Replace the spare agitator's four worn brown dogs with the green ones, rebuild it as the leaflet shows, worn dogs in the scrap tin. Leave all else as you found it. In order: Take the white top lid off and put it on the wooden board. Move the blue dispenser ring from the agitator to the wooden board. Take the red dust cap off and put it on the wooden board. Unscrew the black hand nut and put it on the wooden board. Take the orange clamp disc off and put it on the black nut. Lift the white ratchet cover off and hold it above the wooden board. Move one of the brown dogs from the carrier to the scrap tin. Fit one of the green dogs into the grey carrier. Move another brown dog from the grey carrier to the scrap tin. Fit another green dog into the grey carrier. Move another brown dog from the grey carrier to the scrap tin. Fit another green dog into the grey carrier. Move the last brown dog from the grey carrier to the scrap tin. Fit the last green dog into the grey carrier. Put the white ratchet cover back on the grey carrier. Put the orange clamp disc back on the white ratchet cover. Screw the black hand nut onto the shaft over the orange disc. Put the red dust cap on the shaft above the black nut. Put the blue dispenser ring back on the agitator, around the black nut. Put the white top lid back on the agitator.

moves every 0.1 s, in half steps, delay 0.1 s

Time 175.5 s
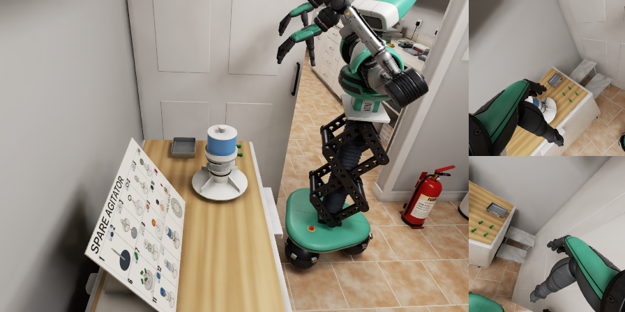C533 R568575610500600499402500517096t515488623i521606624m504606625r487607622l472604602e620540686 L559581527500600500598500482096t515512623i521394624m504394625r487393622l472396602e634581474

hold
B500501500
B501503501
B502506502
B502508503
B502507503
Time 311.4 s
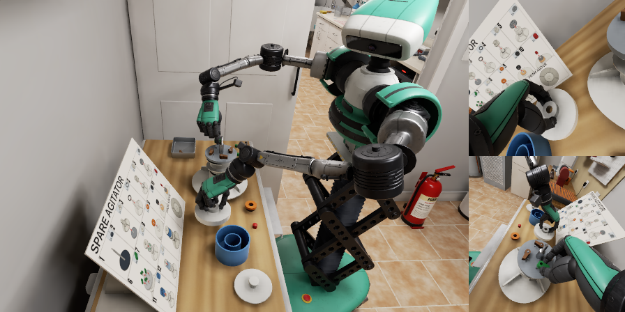C533 R492643485521598497486500401000t515537625i516557626m507544565r490542558l478541552e541591570 L494670429500600500600500509030t515477625i523432626m506432625r490457556l478458551e580592378

R500500500
hold
hold
R501502501
R501504501
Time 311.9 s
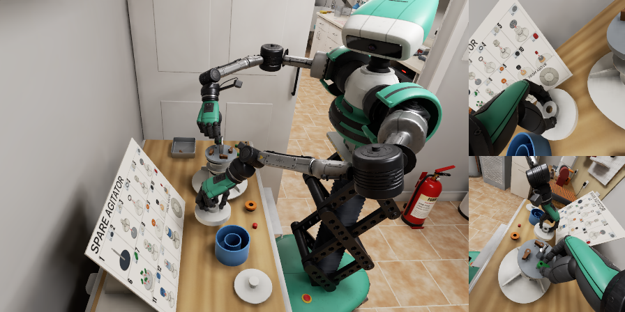C533 R492643485521598497486500401000t515537625i516557626m507544565r490542558l478541552e541592570 L494670429500600500600500509030t515477625i523432626m506432625r490457556l478458551e580592378

R501508501
R501508501
R501510501
hold
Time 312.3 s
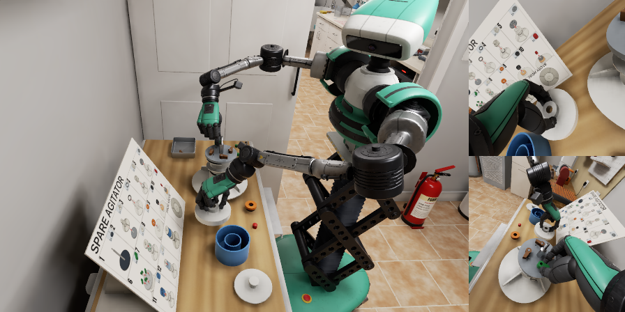C533 R492645486521598497486500401000t515537625i516557626m507544565r490542558l478541552e541592571 L494670429500600500600500509030t515477625i523432626m506432625r490457556l478458551e580592378

R500504500
hold
hold
Rt501508498i501491497r499501500
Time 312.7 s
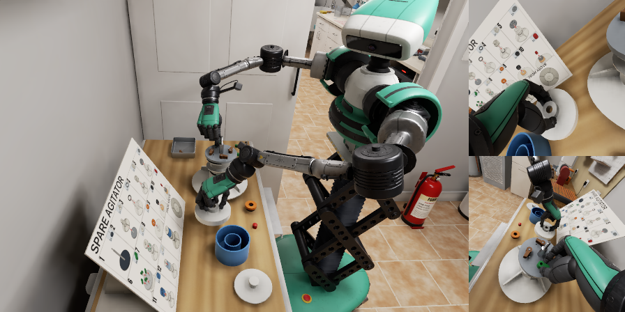C533 R492646486521598497486500401000t515537625i516557626m507544565r490542558l478541552e541593571 L494670429500600500600500509030t515477625i523432626m506432625r490457556l478458551e580592378

hold
R501500499
R500508500
R500514500
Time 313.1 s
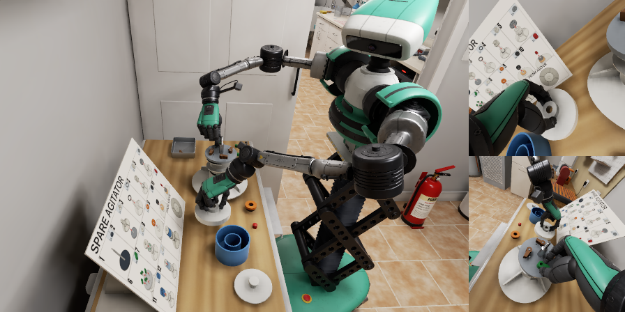C533 R492646486521598497486500401000t515536625i516557626m507544565r490542558l478541552e541593570 L494670429500600500600500509030t515477625i523432626m506432625r490457556l478458551e580592378

hold
hold
hold
Rt501505498i501494498
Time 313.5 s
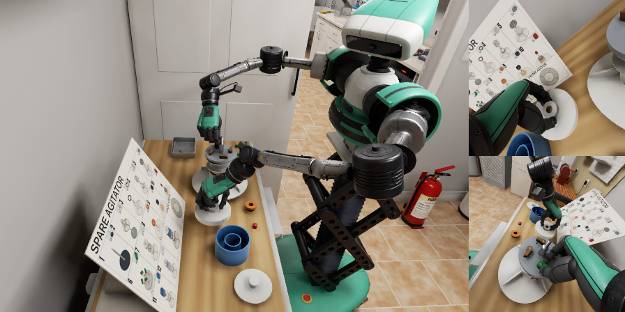C533 R492648486521598497486500401000t515536625i516557626m507544565r490542558l478541552e541594570 L494670429500600500600500509030t515477625i523432626m506432625r490457556l478458551e580592378

Rt500501500i500499500
Rt500499500i500501500
Rt500499500i500502500
Rt500498500i500502500
Rt500498500i499503500
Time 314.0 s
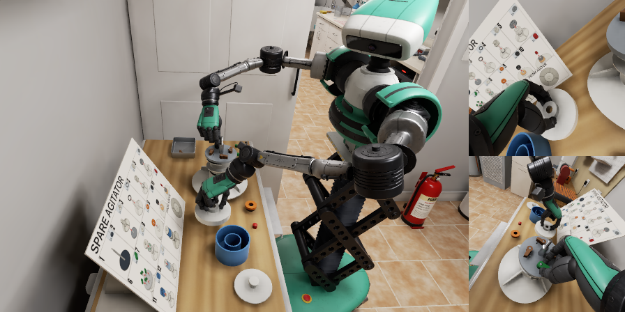C533 R492648486521598497486500401002t515534625i516558626m507544565r490542558l478541552e541594570 L494670429500600500600500509030t515477625i523432626m506432625r490457556l478458551e580592378

Rt500495500i499506500m500500502r500500502l500500502
Ri499505499m500501504
Rt501498499i500503499r501497504l501498505
Rm499501504r500498504l501499504
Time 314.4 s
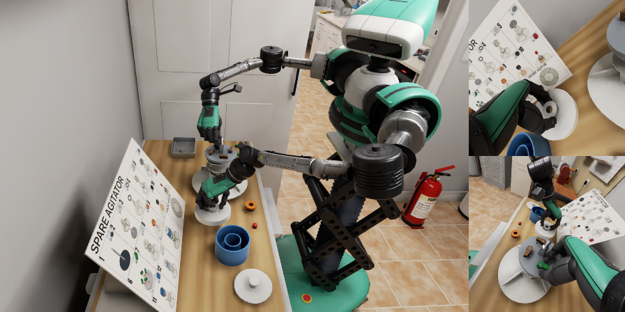C533 R492648486521598497486500401009t514530625i515563625m507545568r490542559l478541554e541594570 L494670429500600500600500509030t515477625i523432626m506432625r490457556l478458551e580592378

Rr500500504l500500503
Rr500501503l500500502
R501498501m500500502r500500502l500500502
Rr500500502
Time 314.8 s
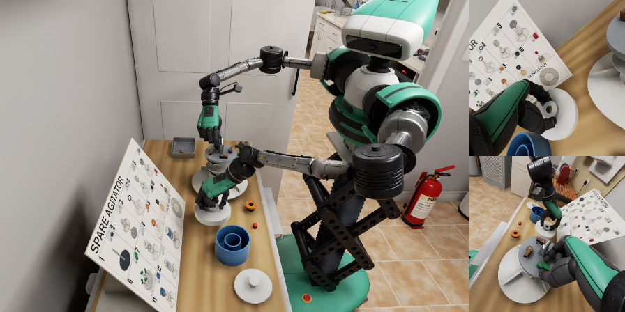C533 R492648486521598497486500401009t515530624i515564625m506545571r490541564l478539558e541594570 L494670429500600500600500509030t515477625i523432626m506432625r490457556l478458551e580592378

Rr500499501
Rm500499501r500499501
hold
R501498499m500499501
R501486499m500499501
R503468500
R504464501500508500500m500500501
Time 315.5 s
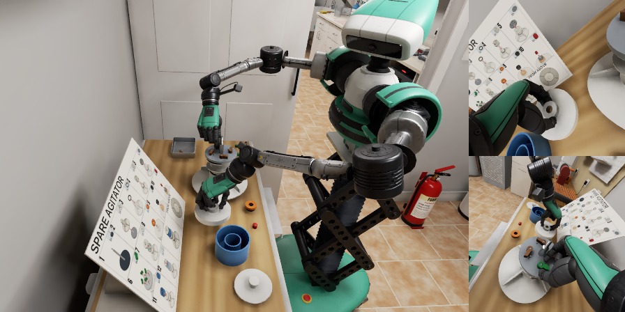C533 R492646486521598497486500401008t515530624i515564625m506544573r490540566l478540559e541593571 L494670429500600500600500509030t515477625i523432626m506432625r490457556l478458551e580592378

R509474503500522500500m500500501e508470524
R510486504500534500500e512470534
R511488505500540500500
R514492505500542500500
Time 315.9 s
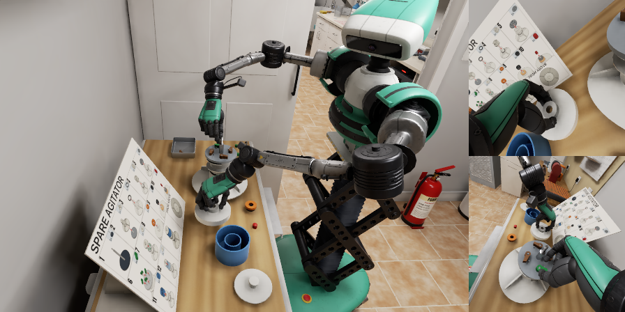C533 R494641486520598493470500405008t515530624i515564625m506544574r490540566l478540559e543587577 L494670429500600500600500509030t515477625i523432626m506432625r490457556l478458551e580592378

R514492502500542500500
R514494500500542500500
R514496500500542500500
R514498500500542500500
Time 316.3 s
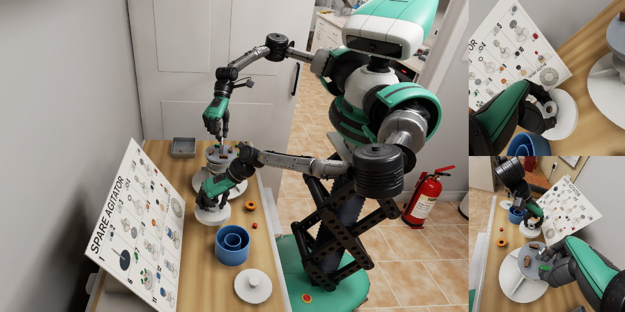C533 R496640486517598488444500417008t515530624i515564625m506544574r490540566l478540559e547581582 L494670429500600500600500509030t515477625i523432626m506432625r490457556l478458551e580592378

R515498498500542500500e511456502
R515500498500542500500e510454495
R514500497500544500500
R514500494501544499500
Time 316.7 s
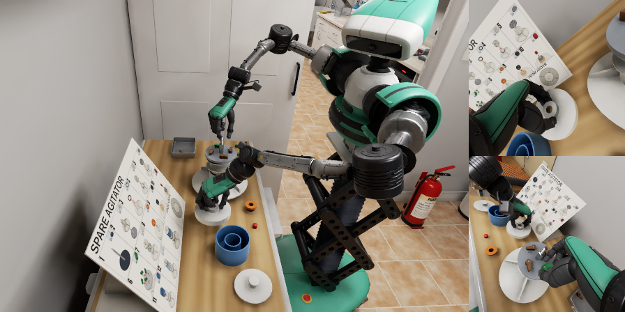C533 R499640485513598483422499437008t515530624i515564625m506544574r490540566l478540559e549573583 L494670429500600500600500509030t515477625i523432626m506432625r490457556l478458551e580592378

R512498493501544499500
R514500491500542500500
R514502491500542500500
R514502491500542500500
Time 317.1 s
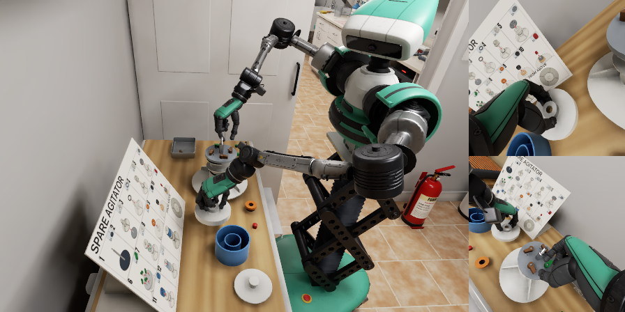C533 R501640484508598480407500462008t515530624i515564625m506544574r490540566l478540559e549569579 L494670429500600500600500509030t515477625i523432626m506432625r490457556l478458551e580592378

R511502491501544501500e490484464
R510504490501544501500e489484459
R511506488500542500500e489486457
R512506490500542500500
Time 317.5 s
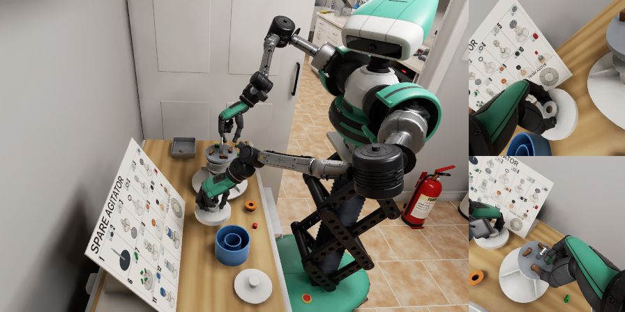C533 R504640481501598479400500495008t515530624i515564625m506544574r490540566l478540559e547566572 L494670429500600500600500509030t515477625i523432626m506432625r490457556l478458551e580592378

R511506491501542499500
R507504493500530500500
R504502496500514500500
Lt501483496i499512496m500505498
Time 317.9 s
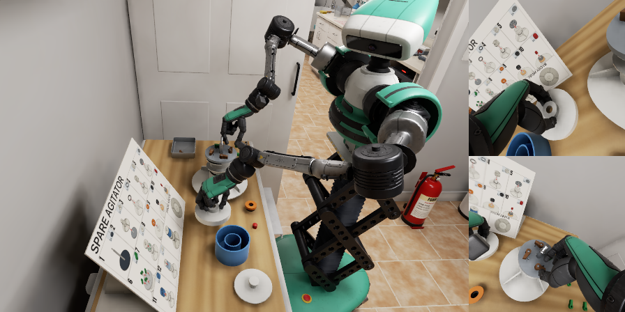C533 R505642480496598479401500515008t515530624i515564625m506544574r490540566l478540559e545565565 L494670429500600500600500509030t515477625i523432626m506432625r490457556l478458551e580592378

hold
hold
R497510500
R493522499500498500500
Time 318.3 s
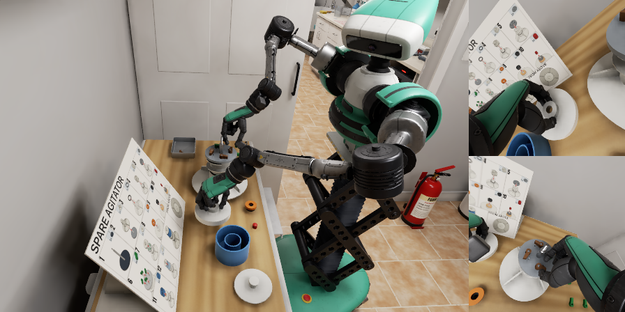C533 R505642480496598479401500516008t515530624i515564625m506544574r490540566l478540559e545566565 L494670429500600500600500509030t514477625i524432625m506432625r490457556l478458551e580592378

R494530500
R497526500
R501516501
hold
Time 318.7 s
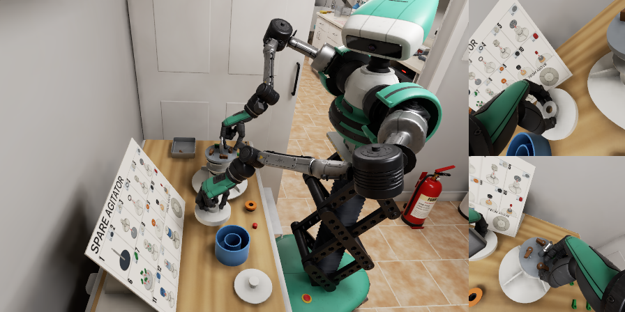C533 R504647480497598479401500515008t515530624i515564625m506544574r490540566l478540559e543568564 L494670429500600500600500509030t514477625i524432625m506432625r490457556l478458551e580592378

R500500500
hold
hold
Rt500504500i500497500
hold
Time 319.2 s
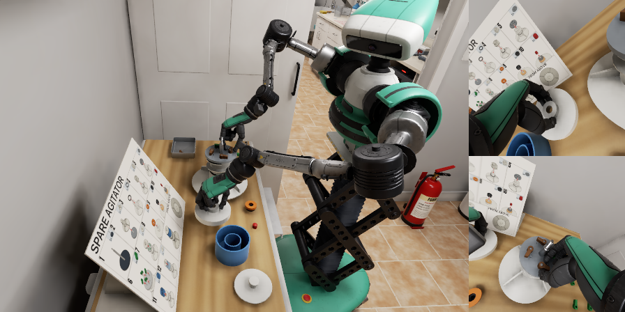C533 R504647480497598479401500515008t515531624i516564625m506544574r490540566l478540559e543569564 L494670429500600500600500509030t514477625i524432625m506432625r490457556l478458551e580592378

Rt500504500i500496500
R501498501t499504500i500496500
R501494501t499504500i500496500
R499490501500498500500t500504500i501496500
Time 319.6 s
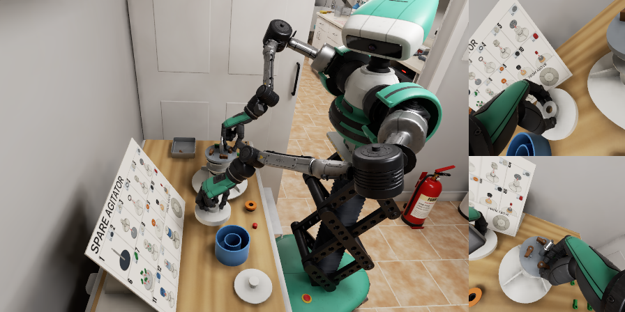C533 R504647480497598479401500515001t515535624i516559625m506544574r490540566l478540559e544568565 L494670429500600500600500509030t514477625i524432625m506432625r490457556l478458551e580592378

R497490506500492500500t500501500i500499500
R496494510500486500500t501505498i501495498m500500499r500501499l501500499e508494521
R492498517500476500500t501506498m500500497r500500497l501500497e511496532
R488498522500470500500t501508498i501493498e513502542
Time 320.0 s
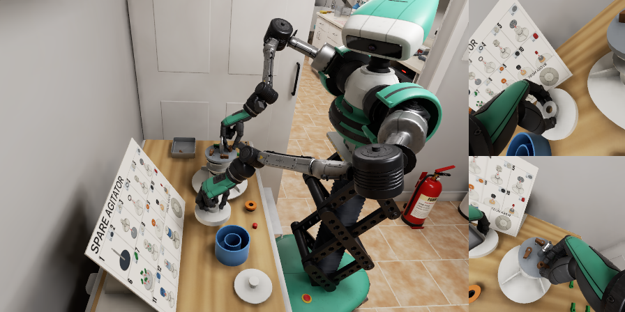C533 R503646482499598479400500506000t515536624i516558625m506544573r490540565l479540558e545568568 L494670429500600500600500509030t514477625i524432625m506432625r490457556l478458551e580592378

R484498523500464500500t501509498m500500497r500500497e514504546
R480500522500462500500m500500497r500500497l500500498 Lt503483496m500505499
R474500516500460500500t501509497i501493498m500500497l500500498
R472500512499462499500t501507498m500500497r500500497l500501498
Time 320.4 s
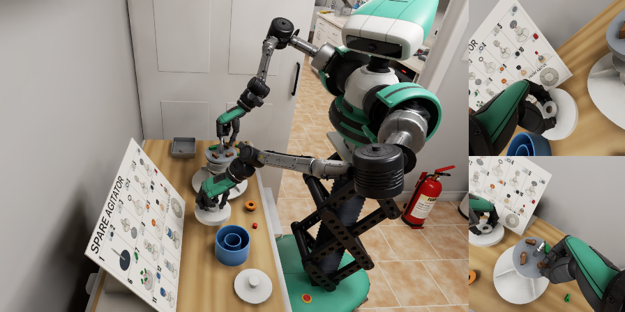C533 R500646486504598480402500480000t515537625i516558625m506544569r490540561l479540555e547569577 L494670429500600500600500509030t515477625i524432625m506432625r490457556l478458551e580592378

R473498508499464499500t501505498i501495498m500500497r500501498l500501498 L500500500
R475498504500468500500t502506498i501494498m500500497
R480498501499474501500t501508498i501493498m500500497r500501499
R484498499499482501500t501507498i501495499r500501499e500500500
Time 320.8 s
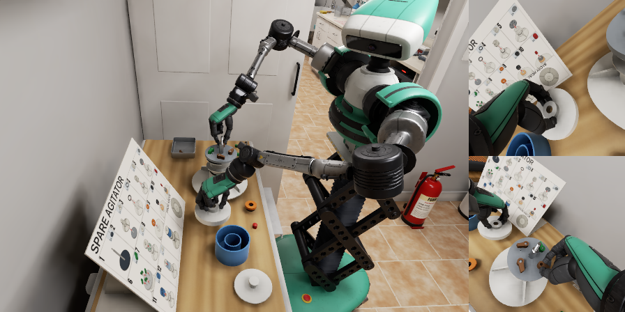C533 R495646487509598481409500458000t515536624i516558625m507544566r490541559l478541553e548571579 L494670429500600500600500509030t515477625i524432625m506432625r490457556l478458551e580592378

R492496500
R497492500500496500500t501506498
R501484499i500495498m500500501
R503474500t501505499r500500501
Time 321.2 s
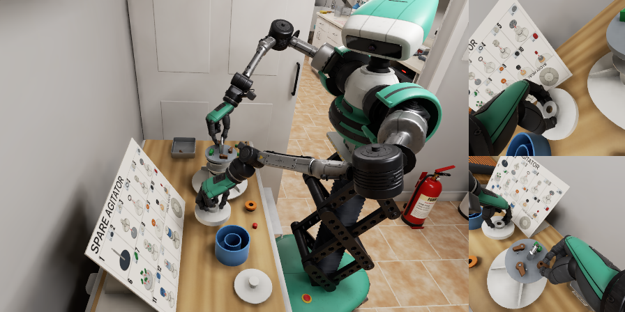C533 R494644487510598481411500454000t515537624i516558626m507544565r490541558l478541553e548570579 L494670429500600500600500509030t515477625i524432625m506432625r490457556l478458551e580592378

R501462501
R501458501
R500470500
hold
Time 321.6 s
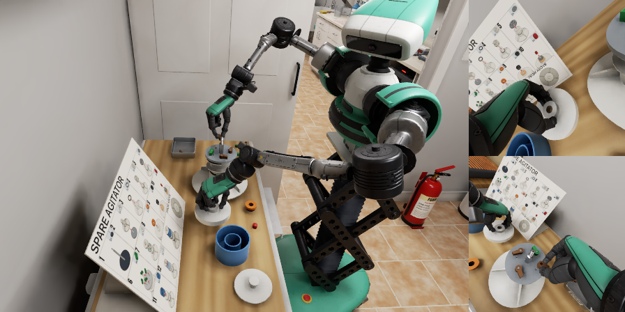C533 R494637487509598481411500454000t515537625i516558625m507544566r490541559l478541553e549568580 L494670429500600500600500509030t515477625i524432625m506432625r490457556l478458551e580592378

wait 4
R501500501
hold
Lt501483496
hold
hold
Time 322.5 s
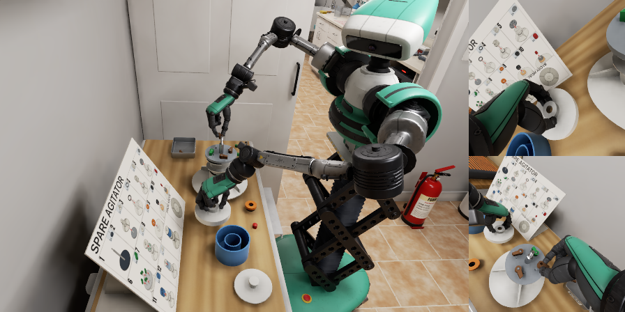C533 R494637487510598481411500454000t515537625i516558625m507544566r490541559l478541553e549568580 L494670429500600500600500509030t515477625i524432625m506432625r490457556l478458551e580592378

R485498525500502500500m500500501l500500501
R468498552500504500500t500505499
R449498578500506500500m500500502r500500501e515514536
R439502588500506500500e517518538
